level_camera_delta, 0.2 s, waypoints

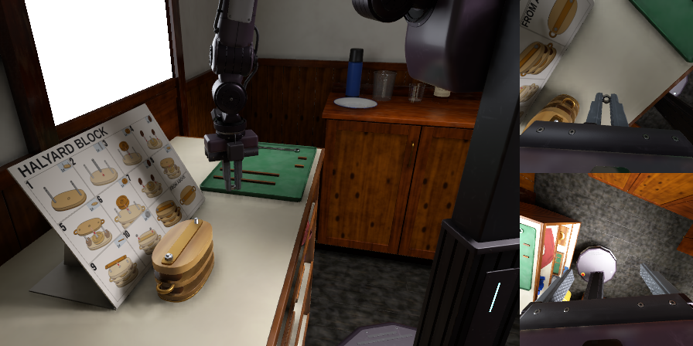R 559 129 1267, 0 100 0, 98 0 18, 110. L -63 390 770, 0 100 0, 95 -1 33, 12. Base. Camera 1371, 0 42 91, 100 0 0

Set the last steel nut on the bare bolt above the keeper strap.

R500500500500500500500 L472490457500469500488 B500500500
